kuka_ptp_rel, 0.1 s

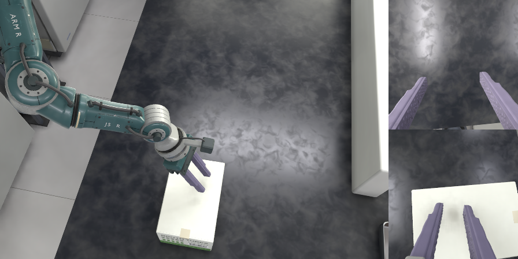R joints 41 60 -65 75 54 -43 -147, 422 -398 161, 45 -11 -89, -16 -99 4, 30. L joints 50 58 -49 88 73 -86 -154, 382 308 263, 12 -10 -99, 7 -99 11, 80. Torso joints 738. Camera 454 -677 972, -9 45 -89, 98 19 0

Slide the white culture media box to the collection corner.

R: PTP_REL {A1 -0.94, A2 0.61, A3 0.36, A4 -0.56, A5 0.04, A6 0.94, A7 1.67}
